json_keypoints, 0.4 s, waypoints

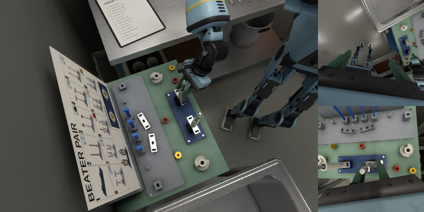R 293 -514 908, 37 -29 -88, -63 -78 -1, 32. L 361 -62 1254, 0 0 -100, 0 -100 0, 110. Base. Camera 623 -480 1629, -31 -13 -94, -34 94 -1
{"right": {"points": [248.7, -479.3, 1014.3, 309.0, -493.8, 908.4, 276.7, -534.0, 908.0]}, "left": {"points": [360.9, -62.0, 1374.4, 360.6, -126.5, 1254.2, 360.7, 3.5, 1254.7]}, "base": [0.0, 0.0, 0.000]}

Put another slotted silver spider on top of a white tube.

{"right": {"points": [242.5, -474.4, 1031.9, 302.8, -488.8, 926.0, 270.5, -529.0, 925.6]}, "left": {"points": [360.4, -61.8, 1375.1, 360.2, -126.4, 1254.8, 360.4, 3.6, 1255.3]}, "base": [0.1, 0.1, 0.000]}
